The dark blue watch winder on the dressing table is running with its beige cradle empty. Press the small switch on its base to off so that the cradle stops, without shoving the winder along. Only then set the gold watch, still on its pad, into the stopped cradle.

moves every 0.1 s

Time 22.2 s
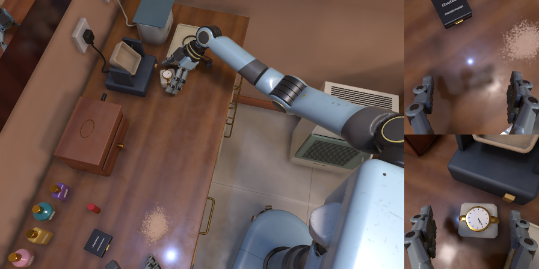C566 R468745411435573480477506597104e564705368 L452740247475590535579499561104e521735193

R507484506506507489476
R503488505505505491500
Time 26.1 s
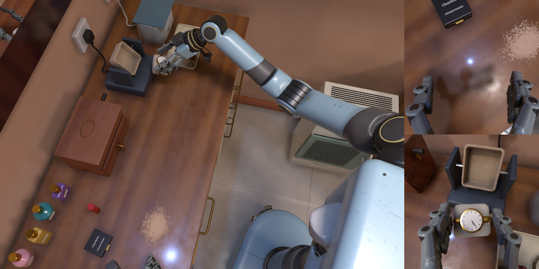C566 R464721413421562500499499600064e570710368 L452740247475590535579499561104e521735193

R496484498499506517500
R497486499499505517500
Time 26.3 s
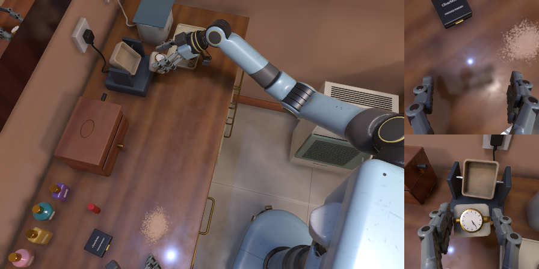C566 R463717413415552503504500600064e574713367 L452740247475590535579499561104e521735193

R497488500499505517500
R496490499499506517500
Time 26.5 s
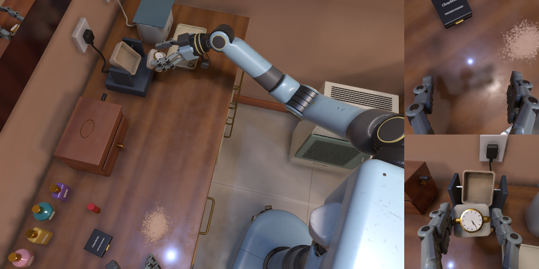C566 R462715413409541506507501600064e578715366 L452740247475590535579499561104e521735193

R494492499499506517500
R488496501500506517500
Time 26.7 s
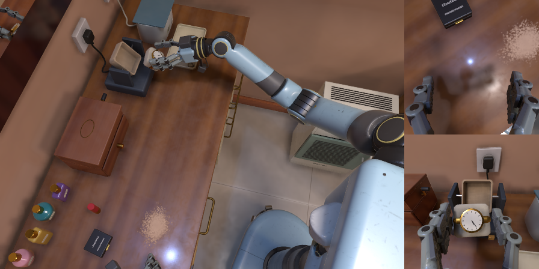C566 R461713413405530510511503599064e580718364 L452740247475590535579499561104e521735193

R481501504500505515500
R475507505500504511500
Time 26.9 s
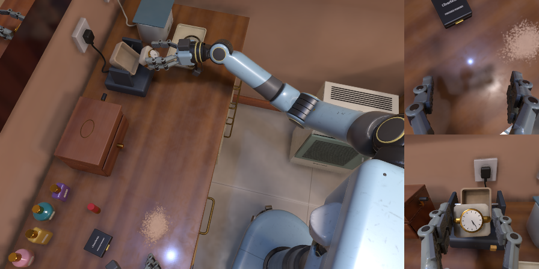C566 R457713413403518513514504599064e578719362 L452740247475590535579499561104e521735193

R473509506500503507500
R478509505500502504500
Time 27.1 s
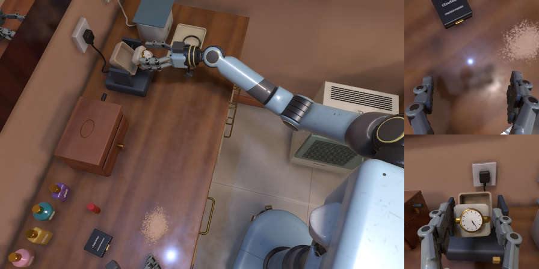C566 R451715415402513516516505599064e572718360 L452740247475590535579499561104e521736193

R485506503
R493503501
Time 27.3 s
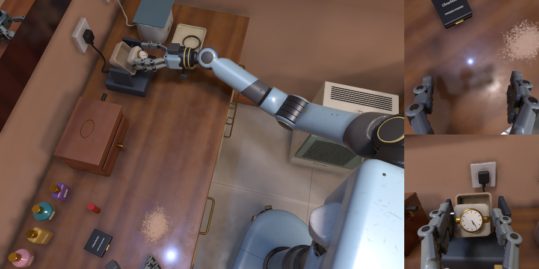C566 R448717416402511516517505598064e569717359 L452740247475590535579499561104e521736193

hold
hold
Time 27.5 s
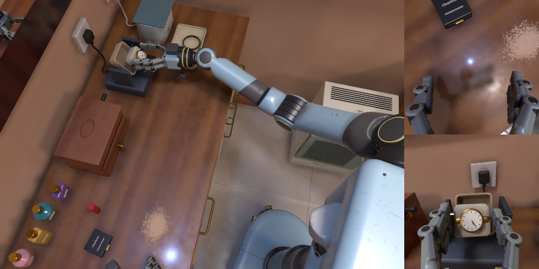C566 R447717416402511516517505598064e568716359 L452740247475590535579499561104e521736193

hold
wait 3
R500498500
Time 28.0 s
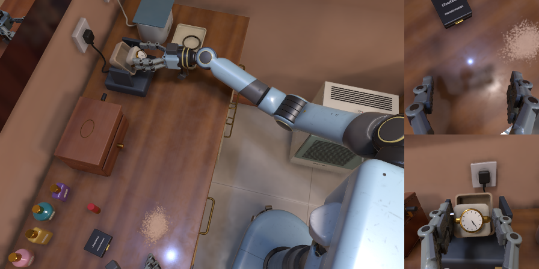C566 R447717416402511516517505598064e568716359 L452740247475590535579499561104e521736193

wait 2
R501499499
R500500499
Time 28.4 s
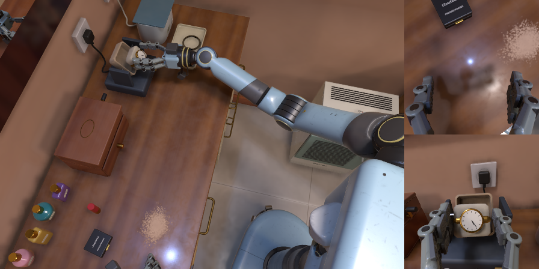C566 R447717416402512516517505598064e568716359 L452740247475590535579499561104e521735193

R496503501
R492507502501500499500
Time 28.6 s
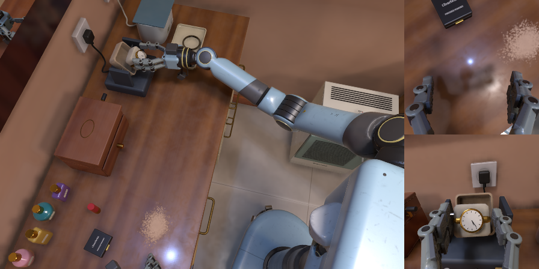C566 R447718416402511516517505598064e567716359 L452740247475590535579499561104e521735193

R490509503
R490509502
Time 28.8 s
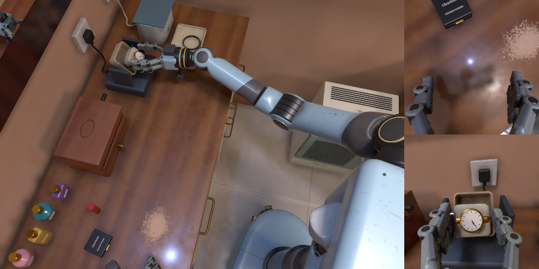C566 R445720417402512516517504598064e564714359 L452740247475590535579499561104e521736193

R491507502
R492506501
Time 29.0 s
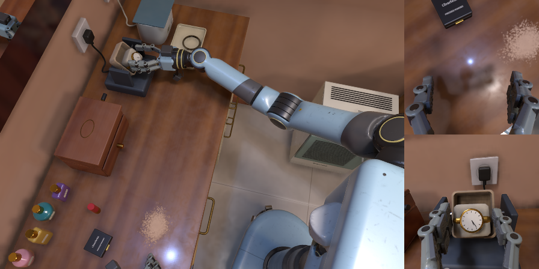C566 R442721417402512516517504598064e562712359 L452740247475590535579499561104e521736193

R494504501
R495504501500500500510
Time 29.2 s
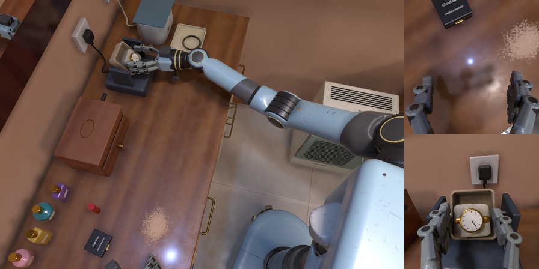C566 R441723417402512516517504598064e560711359 L452740247475590535579499561104e521736193

R498502501500500500507
hold
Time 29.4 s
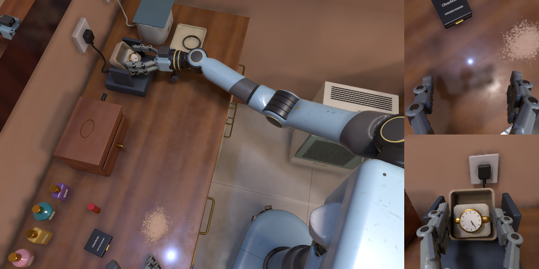C566 R440723418402512516517504598071e559710359 L452740247475590535579499561104e521736193

hold
hold
hold
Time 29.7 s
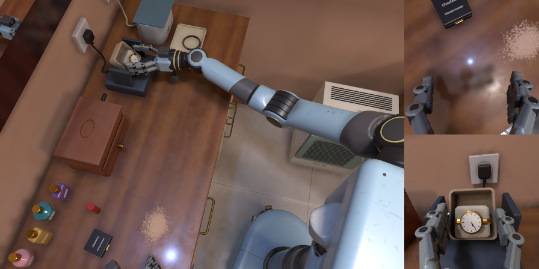C566 R440723417402512516517504598071e559710359 L452740247475590535579499561104e521736193

R507494498
R514487496
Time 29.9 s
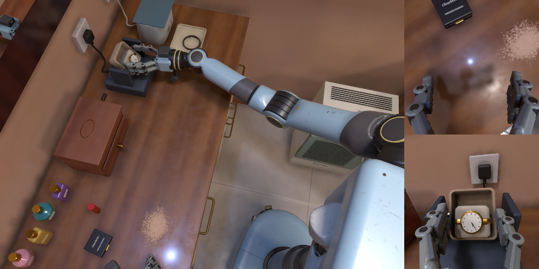C566 R441722417402512516517504598071e560711359 L452740247475590535579499561104e521735193

R522483494499501498500
R525482492499503497533
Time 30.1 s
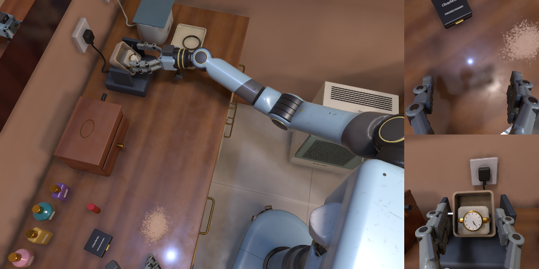C566 R445719416402514517518504598071e566715359 L452740247475590535579499561104e521735193

R527485489498506494500
R529487486498509491500
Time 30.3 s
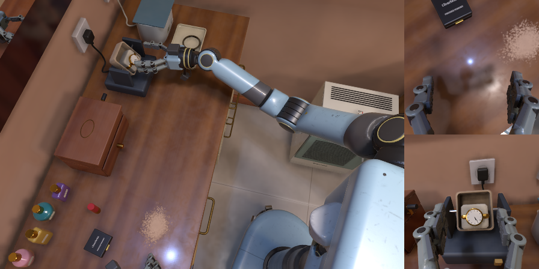C566 R451716414404518521522505597082e572719358 L452740247475590535579499561104e521735193

R530489486497512489500
R529490487497512489500
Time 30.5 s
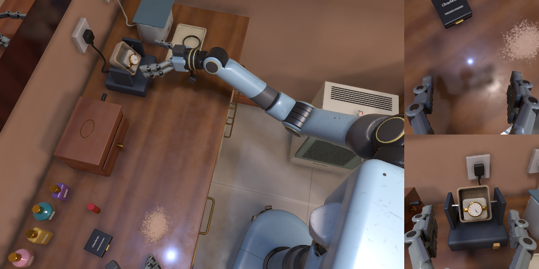C566 R458714411408526528530504595104e576723356 L452740247475590535579499561104e521735193

R525491489497511490500
R521493491498509492500
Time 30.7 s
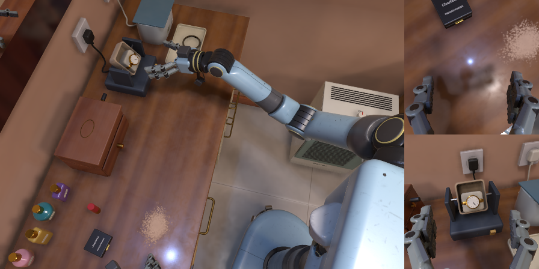C566 R463712409413533535539504592104e579725355 L452740247475590535579499561104e521735193

R515495493498507494500
R510497495499504496500
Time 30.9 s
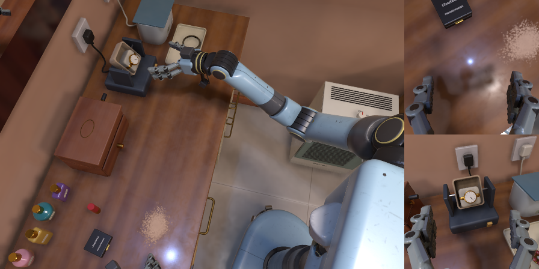C566 R467711407416537540544503590104e579726354 L452740247475590535579499561104e521735193

R505499497499502498500
hold
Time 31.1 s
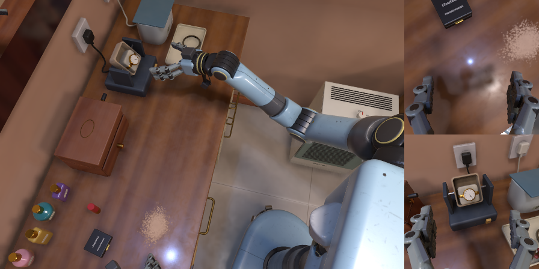C566 R468711406418539541546503589104e579726353 L452740247475590535579499561104e521736193

R500499500
hold
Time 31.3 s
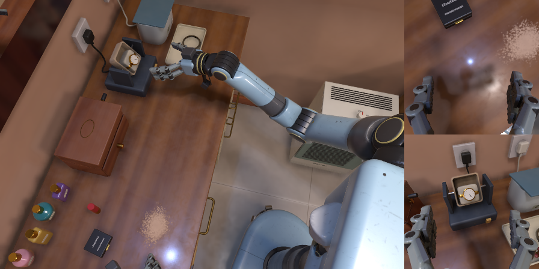C566 R468711406418539541546503589104e579726353 L452740247475590535579499561104e521736193

hold
hold
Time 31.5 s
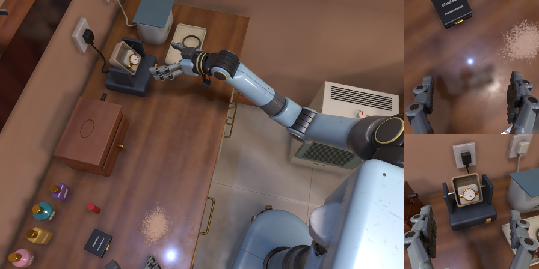C566 R468710406418539541546503589104e579726353 L452740247475590535579499561104e521736193

hold
hold
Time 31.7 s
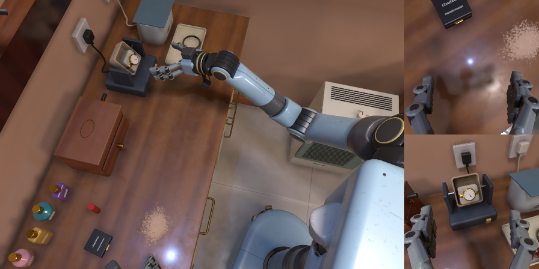C566 R468710406418539541546503589104e579726353 L452740247475590535579499561104e521736193

hold
hold
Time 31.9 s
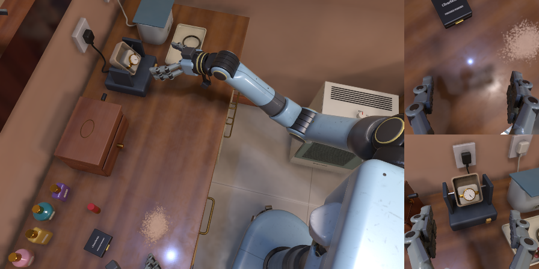C566 R468710406418539541546503589104e579726353 L452740247475590535579499561104e521735193

done
